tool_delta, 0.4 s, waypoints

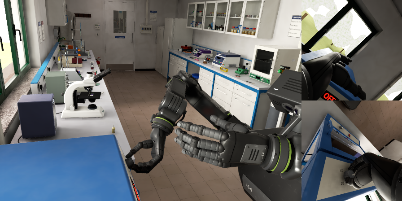R -33 381 552, -86 26 -43, 46 77 -45, 19, tips 12 23 104, 18 54 105, 4 55 105, -10 51 102, -23 52 91. L 98 182 392, -66 -6 75, 74 10 67, 81, tips 13 10 103, 18 -89 104, 3 -89 105, -11 -90 102, -24 -88 86. Camera 1780, 2 34 94, 100 -5 0

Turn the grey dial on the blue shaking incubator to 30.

R500501501508500539485t503525491i499487495m500492497r500501500l500501500 L500499500
